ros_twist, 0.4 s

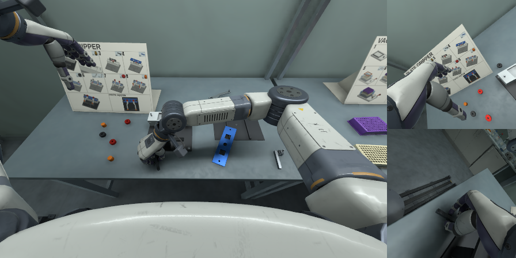R 309 149 15, 0 0 -100, -42 91 0, 8, tips 15 31 124, 15 65 125, 6 44 74, -10 40 66, -21 39 59. L 472 337 277, 0 0 -100, -100 0 0, 96, tips 15 12 123, 21 -106 124, 4 -106 125, -13 -107 122, -28 -104 102. Camera 122 1 492, 58 1 -82, 1 -100 0

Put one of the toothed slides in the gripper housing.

right_twist: {linear: {x: 0.000, y: 0.000, z: 0.000}, angular: {x: 0.00, y: 0.00, z: 0.00}}
right_gripper: {position: 0.001}
right_thumb: {thumb_x: 0.000, thumb_y: 0.011, thumb_z: 0.000}
right_index: {index_x: 0.004, index_y: -0.011, index_z: 0.001}
right_middle: {middle_x: 0.000, middle_y: 0.000, middle_z: 0.000}
right_ring: {ring_x: 0.000, ring_y: 0.000, ring_z: 0.000}
right_little: {little_x: 0.000, little_y: 0.000, little_z: 0.000}
left_twist: {linear: {x: 0.000, y: 0.000, z: 0.000}, angular: {x: 0.00, y: 0.00, z: 0.00}}
left_gripper: {position: 0.096}
left_thumb: {thumb_x: 0.000, thumb_y: 0.000, thumb_z: 0.000}
left_index: {index_x: 0.000, index_y: 0.000, index_z: 0.000}
left_middle: {middle_x: 0.000, middle_y: 0.000, middle_z: 0.000}
left_ring: {ring_x: 0.000, ring_y: 0.000, ring_z: 0.000}
left_little: {little_x: 0.000, little_y: 0.000, little_z: 0.000}
